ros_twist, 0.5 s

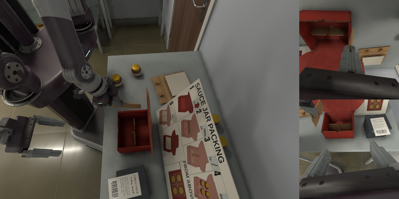R 247 -288 221, 70 33 -63, 51 -85 12, 94. L 360 -82 173, 33 17 -93, -27 96 7, 2. Base. Camera 572 -323 734, -16 46 -87, 94 33 1

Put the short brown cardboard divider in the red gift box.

right_twist: {linear: {x: 0.001, y: 0.000, z: 0.000}, angular: {x: 0.00, y: 0.00, z: 0.00}}
right_gripper: {position: 0.094}
left_twist: {linear: {x: 0.090, y: -0.119, z: -0.072}, angular: {x: -0.07, y: -0.04, z: 0.27}}
left_gripper: {position: 0.000}
cmd_vel: {linear: {x: 0.000, y: 0.000}, angular: {z: 0.000}}
